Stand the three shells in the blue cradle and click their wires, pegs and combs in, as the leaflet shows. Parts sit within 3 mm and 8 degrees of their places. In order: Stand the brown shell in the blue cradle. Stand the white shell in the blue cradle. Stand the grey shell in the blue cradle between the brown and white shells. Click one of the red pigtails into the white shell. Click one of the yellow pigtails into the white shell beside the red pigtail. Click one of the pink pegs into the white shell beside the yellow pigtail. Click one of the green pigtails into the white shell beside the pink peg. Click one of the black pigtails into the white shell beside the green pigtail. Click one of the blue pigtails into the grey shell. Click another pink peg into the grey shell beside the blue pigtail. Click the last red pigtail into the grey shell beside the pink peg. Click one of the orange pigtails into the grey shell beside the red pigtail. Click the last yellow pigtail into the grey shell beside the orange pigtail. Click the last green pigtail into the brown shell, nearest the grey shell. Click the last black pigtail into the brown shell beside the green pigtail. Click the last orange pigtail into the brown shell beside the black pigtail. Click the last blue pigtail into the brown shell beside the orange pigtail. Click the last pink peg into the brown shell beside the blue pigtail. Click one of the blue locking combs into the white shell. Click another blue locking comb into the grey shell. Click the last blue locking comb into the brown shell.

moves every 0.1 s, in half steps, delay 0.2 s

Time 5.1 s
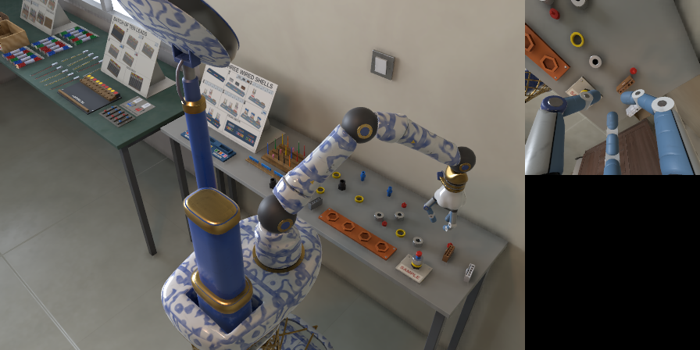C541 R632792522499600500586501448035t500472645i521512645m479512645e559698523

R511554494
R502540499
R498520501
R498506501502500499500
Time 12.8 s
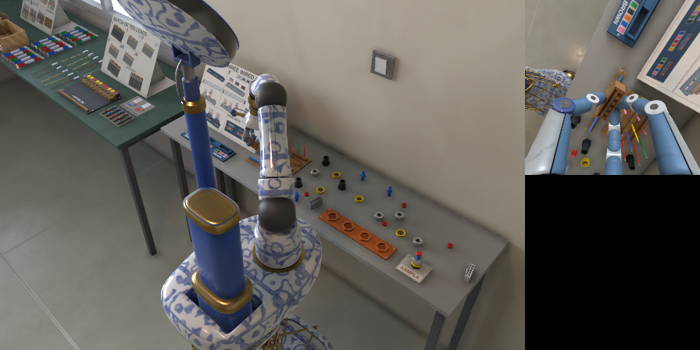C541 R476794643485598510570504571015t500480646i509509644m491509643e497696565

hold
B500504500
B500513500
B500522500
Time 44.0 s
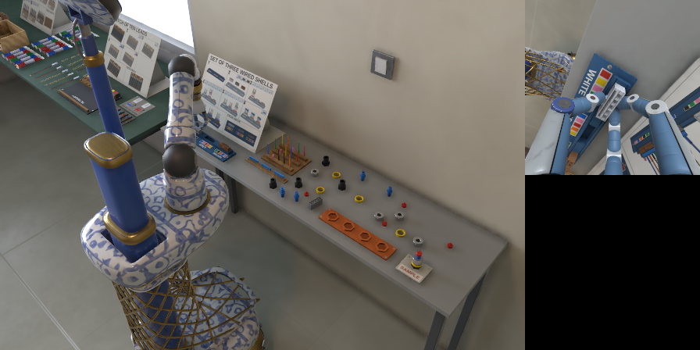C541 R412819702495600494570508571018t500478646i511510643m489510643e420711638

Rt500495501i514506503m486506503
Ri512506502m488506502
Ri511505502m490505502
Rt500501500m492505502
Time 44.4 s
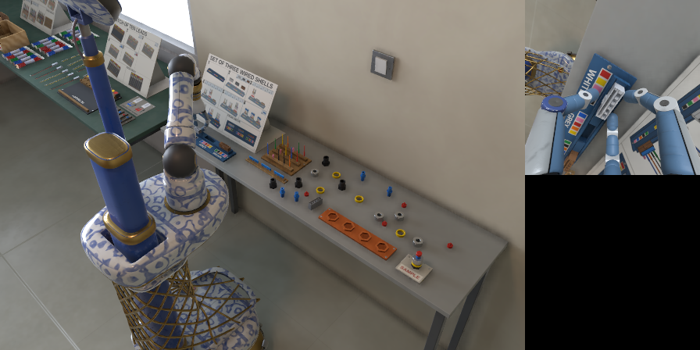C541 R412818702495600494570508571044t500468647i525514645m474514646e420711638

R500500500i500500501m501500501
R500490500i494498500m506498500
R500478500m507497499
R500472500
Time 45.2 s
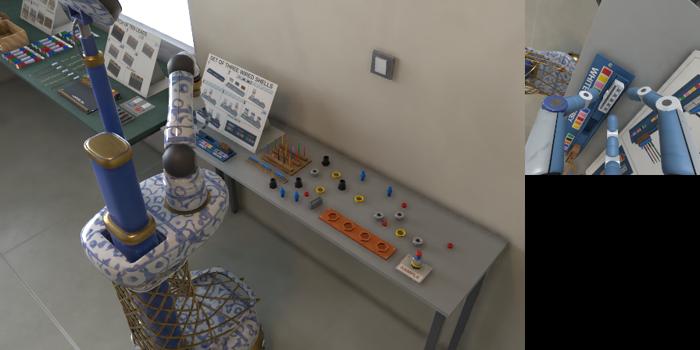C541 R412813702494600494570508571047t500469647i528516647m473516647e420709636

R500496500
R500482500t500499500m499500500
R500464500
R502440499
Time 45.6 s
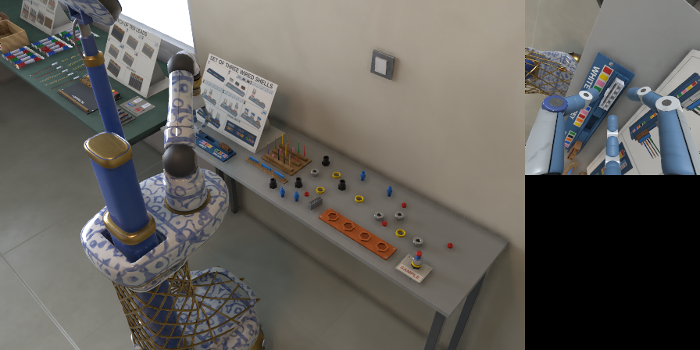C541 R412812702494600494570508571047t500469647i528516647m473516647e420707636

R505424494500502500500
R523426477499510498500
R541442458499518498500
R560466441499524498500
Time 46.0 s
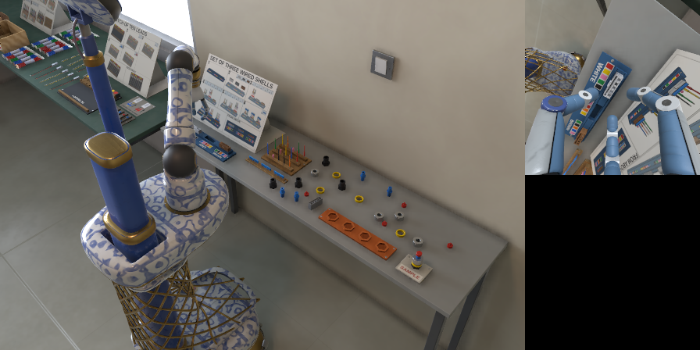C541 R413798701494600495571508570048t500468647i528516647m472516647e421699630

R574488428499528498500
R577498423499530498500
R579500422499532498500
R579500422499532498500
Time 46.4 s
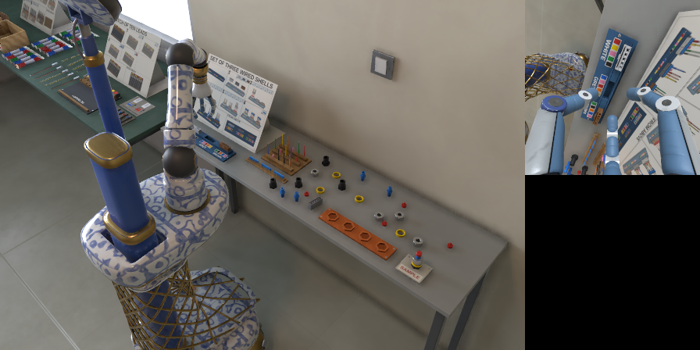C541 R427792688495600496583507556048t500468647i528516647m472516647e426688619

R577498423499530498500
R575498424498530497500
R577500423498532497500
R577500423499532498500
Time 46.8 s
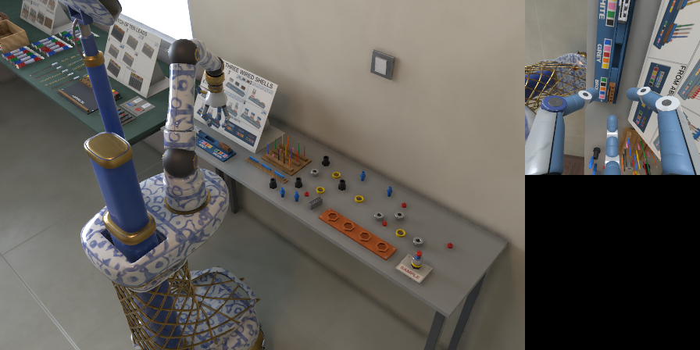C541 R444792671494600497594506535048t500468647i528516647m472516647e430681608

R577498423499530498500
R577500423499530498500
R577500426498530497500
R578500425498530497500
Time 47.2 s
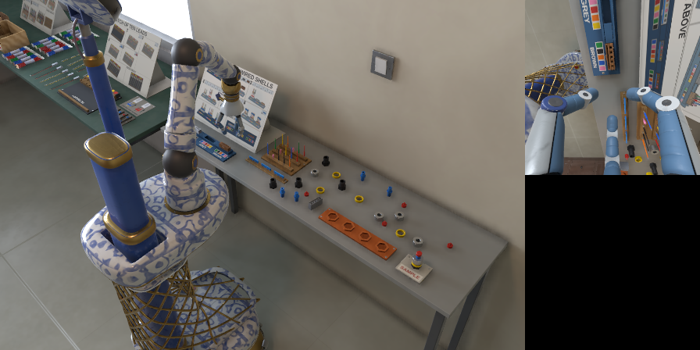C541 R460792655495600498599505512048t500468647i528516647m472516647e434677600

R577498423499532498500
R577500423499532498500
R577500423499530498500
R575500424498530497500
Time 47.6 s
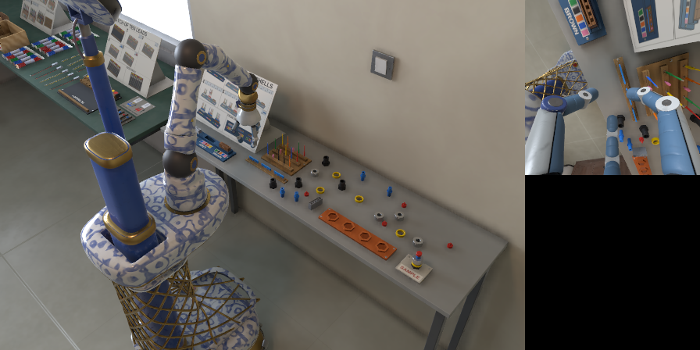C541 R477792638496600499599504488048t500468647i528516647m472516647e439675594

R575500424498530497500
R578500425499532498500
R578500425499532498500
R577500423499530496500
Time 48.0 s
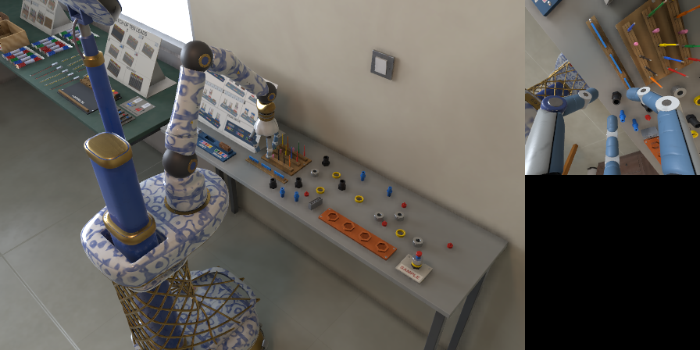C541 R494792622497600500594503466048t500468647i528516647m472516647e445676591

R575498424499530496500
R577500423499532498500
R577500423499530498500
R577500423499530496500
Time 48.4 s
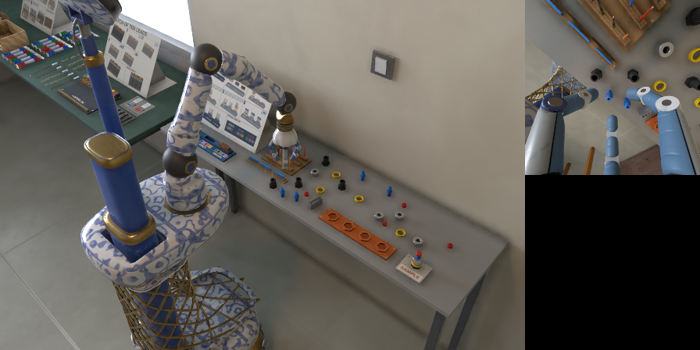C541 R511792605498600500583502445048t500468647i528516647m472516647e453678590

R574502425499530496500
R567514433500530497500
R556530445499526498500
R538548464499516498500
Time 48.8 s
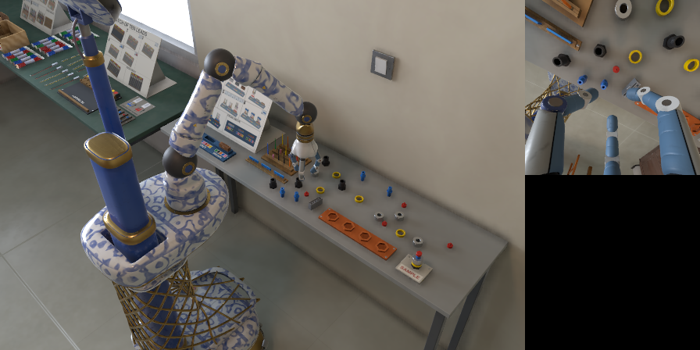C541 R528793589499600500569501427048t500468647i528516647m472516647e464684588

R519560483
R505554494
R500540500
R498522501
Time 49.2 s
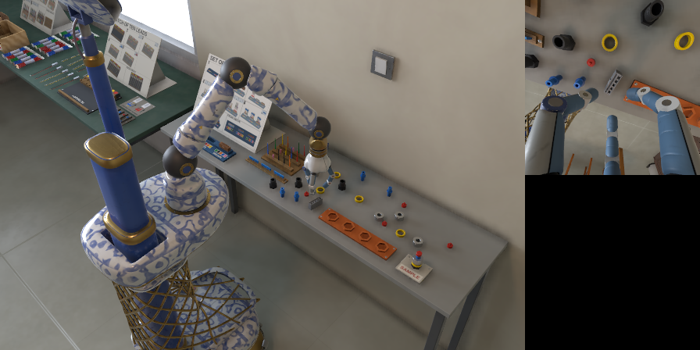C541 R535804582499600500561501421048t500468647i528516647m472516647e473690589

hold
hold
hold
hold
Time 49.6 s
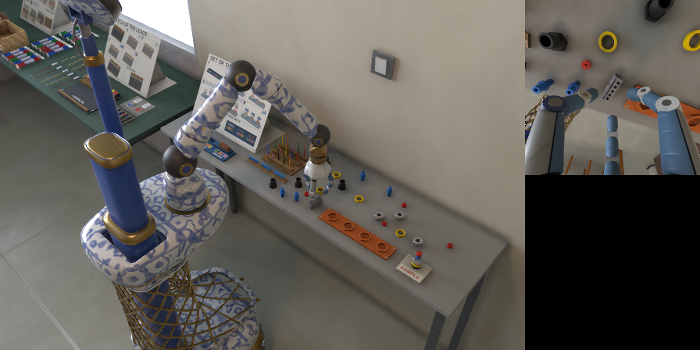C541 R534808582500600500561500421048t500468647i528516647m472516647e474691589

R500514497
R502530496500502500500
R500542497
R500544497
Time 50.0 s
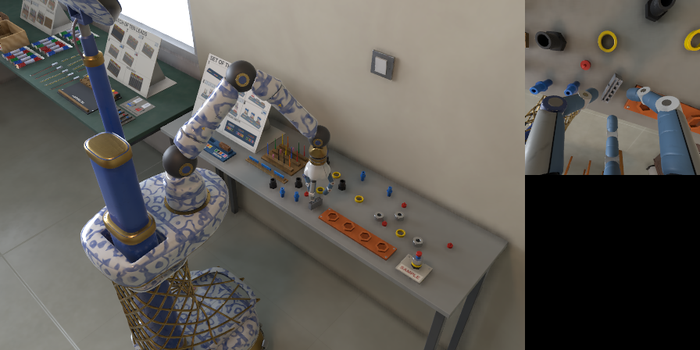C541 R535810582500600500561500421048t500468647i528516647m472516647e475692589

R500540497
R500532500
R498518501
R499504498
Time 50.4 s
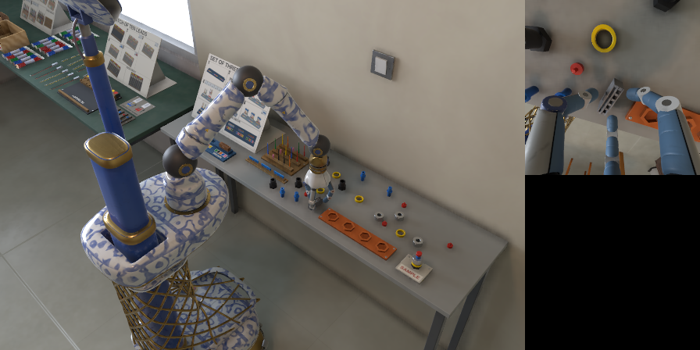C541 R535819581499600500560500420048t500468647i528516647m472516647e479697590

hold
Rt500503500i497498500m503499500
Rt500509500i492495500m508496500
Rt500513500i489493500m511494500
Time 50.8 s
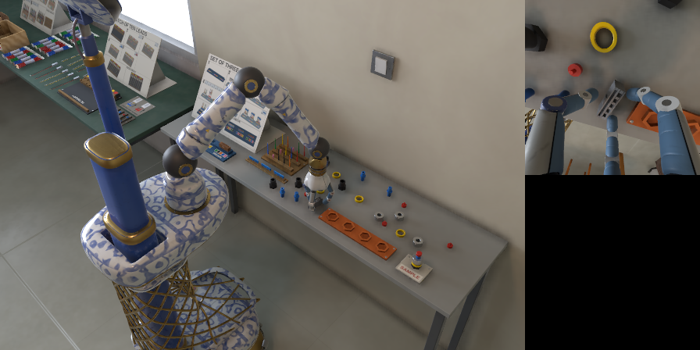C541 R535820581500600500560500420047t500469647i527516647m472516647e480698590

Rt500513500i488493500m511494500
Rt500504499i497498499m503498499
Rt500504497i494496496m505496497
Rt500508495i490493493m509493494
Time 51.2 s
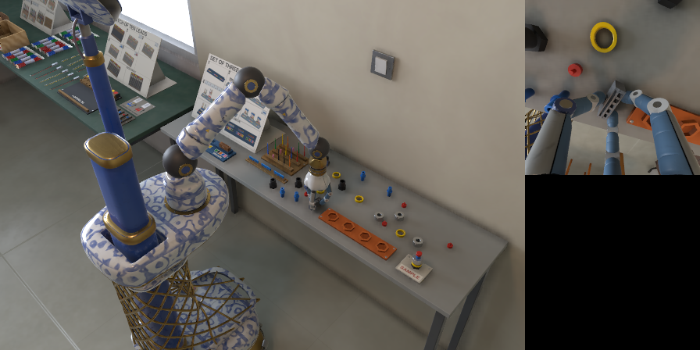C541 R535820581500600500560500420026t500479648i517511648m482511647e480698590

Rt500511495i488492493m512492494
Rt500511495i491492495m509493495
Ri493493497m508493496
Ri495493497m504494498
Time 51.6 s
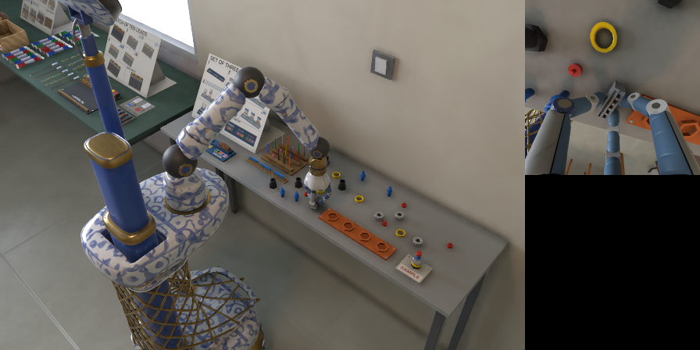C541 R535820581500600500560500420018t500479646i511509644m488509644e480698590

Rm503494498
hold
R500496500
R500482500
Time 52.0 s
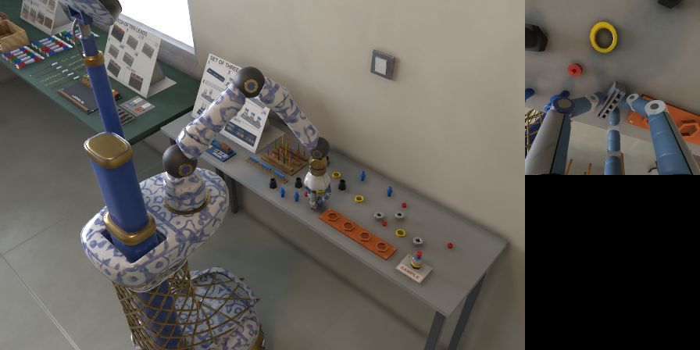C541 R535820581500600500560500420016t500479646i510509644m489509644e480698590

R500464500t500512495i496492497m502493497
R500440500
R498422501
R496412505t500511495i497491496m502492497
